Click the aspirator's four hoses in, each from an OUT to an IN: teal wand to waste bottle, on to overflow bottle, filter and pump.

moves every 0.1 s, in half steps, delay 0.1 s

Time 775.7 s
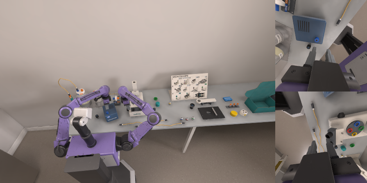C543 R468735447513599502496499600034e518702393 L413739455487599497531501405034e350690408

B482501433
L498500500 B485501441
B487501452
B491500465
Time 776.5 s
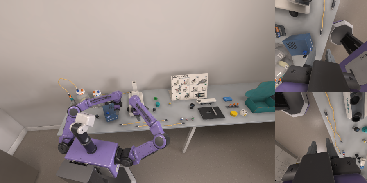C543 R490735419513599498520499598034e525702351 L438739440486599500507501400034e367690410

hold
hold
hold
hold
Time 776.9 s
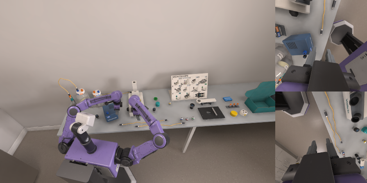C543 R489735419513599498520499598034e525702351 L438739440486599500507501400034e367690410

R522514512500498500500 L500512502
R548530523500494500500 L502524502
R575550537500492500500 L504542504498500500500
R593562545500488500500 L504552504
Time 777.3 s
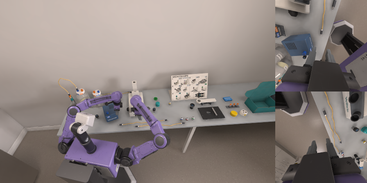C543 R494738421513599499518499598034e526704351 L438742440486599500507501400034e367690411

R603568549500488500500 L502562504
R605568550500488498500 L500566502
R605568550500488498500 L500568500
R605568552500488498500e518552518 L500570500500498500500e500520522
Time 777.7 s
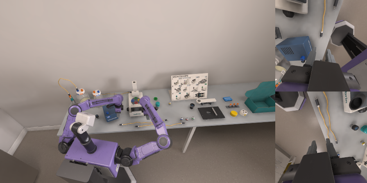C543 R512750430513599499512500599034e531714353 L438752441486599499507500400034e367692413

R607570552500486498500e514550520 L502570502e502522522
R607570552500486498500 L502570502e504524522
R605568552500486498500 L502568502e504522520
R605568552502488498500 L500566502
